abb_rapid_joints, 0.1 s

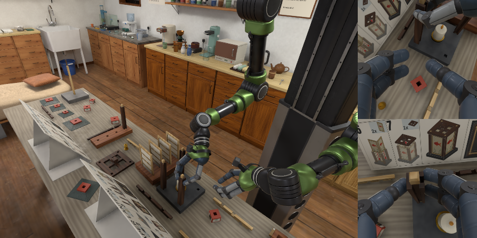R joints -15 -23 106 57 -58 44, 425 -35 175, 68 28 -68, 38 -93 0, 16, tips 0 -18 145, 12 15 146, -12 15 146. L joints 4 -30 119 58 -97 26, 329 71 220, 51 -51 -69, -70 -71 0, 20, tips 0 19 145, 12 -19 146, -12 -18 147. Torso joints 779. Base. Camera 661 454 795, -33 -77 -54, -93 37 4
T_ROB_R: MoveAbsJ [-14.8,-22.6,106.3,57.0,-58.0,43.8], vmax, fine, tool0;
T_ROB_R: g_MoveTo 15.6;
T_ROB_R: Set_thumb [0.0,-17.9,145.1];
T_ROB_R: Set_index [11.5,14.8,146.5];
T_ROB_R: Set_middle [-11.5,14.8,146.4];
T_ROB_L: MoveAbsJ [4.3,-30.5,119.4,57.6,-96.5,26.2], vmax, fine, tool0;
T_ROB_L: g_MoveTo 20.3;
T_ROB_L: Set_thumb [0.0,19.2,145.3];
T_ROB_L: Set_index [11.5,-18.6,146.4];
T_ROB_L: Set_middle [-11.5,-17.9,146.5];
Set_torso [779.4];
Set_base [0.0,0.0,0.0];

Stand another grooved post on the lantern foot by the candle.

T_ROB_R: MoveAbsJ [-14.8,-22.3,105.2,57.5,-57.5,42.9], vmax, fine, tool0;
T_ROB_R: g_MoveTo 0.9;
T_ROB_R: Set_thumb [0.0,-10.1,142.5];
T_ROB_R: Set_index [11.5,8.7,144.4];
T_ROB_R: Set_middle [-11.5,8.0,143.7];
T_ROB_L: g_MoveTo 20.5;
T_ROB_L: Set_thumb [0.0,19.4,145.4];
T_ROB_L: Set_index [11.5,-18.7,146.3];
T_ROB_L: Set_middle [-11.5,-18.2,146.6];
